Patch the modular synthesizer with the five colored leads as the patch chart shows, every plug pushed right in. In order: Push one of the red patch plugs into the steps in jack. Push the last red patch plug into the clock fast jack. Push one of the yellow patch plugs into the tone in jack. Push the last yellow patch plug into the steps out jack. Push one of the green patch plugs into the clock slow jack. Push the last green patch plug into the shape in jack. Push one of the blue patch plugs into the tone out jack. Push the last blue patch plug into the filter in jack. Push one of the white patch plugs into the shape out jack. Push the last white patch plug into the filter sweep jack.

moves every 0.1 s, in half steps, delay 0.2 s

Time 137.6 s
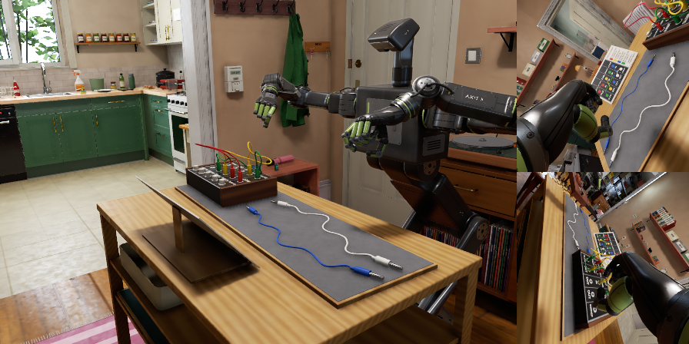C515 R501558627468590470505470405013t517527606i517567607m506544575r490540566l479539560e543543725 L559558505468590469594534499013t517473606i517433608m506457575r490460566l478461559e668540490

hold
hold
hold
hold
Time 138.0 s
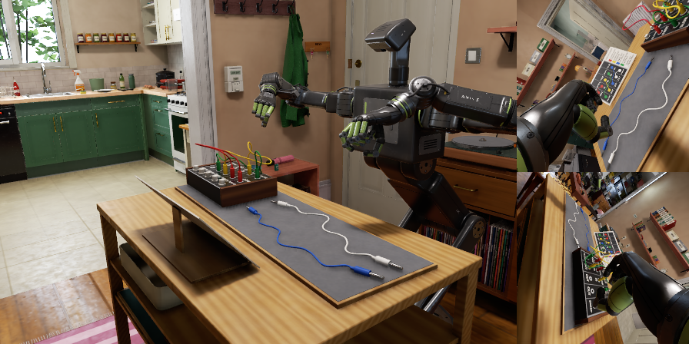C515 R500558627468590471506471404013t517527606i517567607m506544575r490540566l479539560e541543729 L558558506468590470594534500013t517473606i517433608m506457575r490460566l478461559e667540494

hold
hold
hold
hold
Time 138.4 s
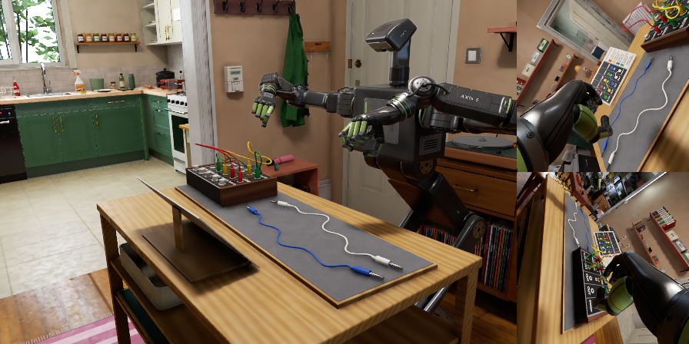C515 R500558628468590471506471405013t517527606i517567607m506544575r490540566l479539560e542543730 L558558507468590470594534499013t517473606i517433608m506457575r490460566l478461559e666540494

R504490502 L481508508508498499500
R506480506 L457518517516496499500
R507468508500504496500 L436528525522492496500
R509460509499508490500 L422534532526490496500
